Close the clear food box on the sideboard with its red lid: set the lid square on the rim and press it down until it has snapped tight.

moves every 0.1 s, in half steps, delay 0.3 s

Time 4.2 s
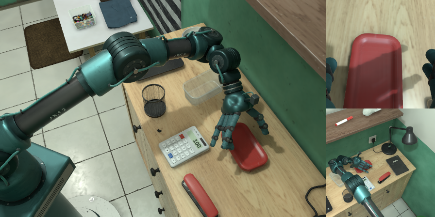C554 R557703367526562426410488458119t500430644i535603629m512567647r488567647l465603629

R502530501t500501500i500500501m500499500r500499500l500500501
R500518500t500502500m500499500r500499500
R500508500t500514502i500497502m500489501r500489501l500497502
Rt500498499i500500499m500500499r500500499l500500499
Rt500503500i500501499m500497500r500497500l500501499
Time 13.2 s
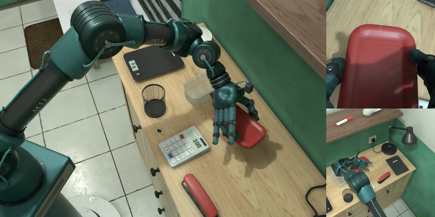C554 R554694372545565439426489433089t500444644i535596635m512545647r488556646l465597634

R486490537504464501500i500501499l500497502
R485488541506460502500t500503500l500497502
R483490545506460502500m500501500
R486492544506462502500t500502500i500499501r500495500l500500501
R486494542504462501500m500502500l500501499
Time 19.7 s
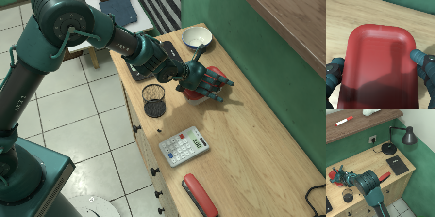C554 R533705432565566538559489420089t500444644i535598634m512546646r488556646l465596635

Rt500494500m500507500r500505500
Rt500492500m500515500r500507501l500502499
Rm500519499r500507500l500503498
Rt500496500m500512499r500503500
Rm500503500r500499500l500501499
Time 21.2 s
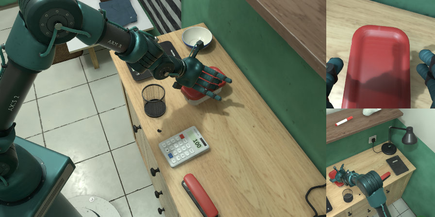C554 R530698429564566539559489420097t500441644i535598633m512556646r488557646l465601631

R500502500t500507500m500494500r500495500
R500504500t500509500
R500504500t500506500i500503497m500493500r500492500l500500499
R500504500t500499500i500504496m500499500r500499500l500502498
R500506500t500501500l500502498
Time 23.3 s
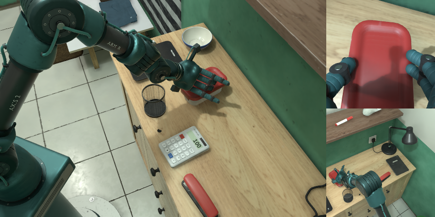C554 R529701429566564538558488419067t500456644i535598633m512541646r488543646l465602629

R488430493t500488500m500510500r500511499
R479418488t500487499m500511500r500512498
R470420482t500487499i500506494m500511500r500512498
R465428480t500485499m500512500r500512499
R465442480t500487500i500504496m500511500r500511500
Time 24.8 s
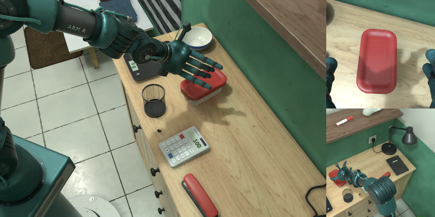C554 R519675423565566538558489419118t500431645i535598633m512567647r488567647l465602629

Ri500504496
hold
hold
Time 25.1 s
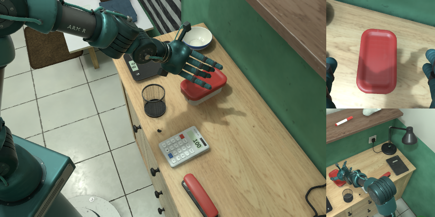C554 R519675423565566538558489419119t500430645i535598633m512567647r488567647l465602629

hold
Ri500504496
hold
hold
hold
hold
Ri500504496
hold
hold
hold
Ri500504497
hold
hold
Ri500504496
hold
Ri500504497
Ri500502498
Ri500504497
Ri500502498
Ri500501499
hold
Ri500502498
done
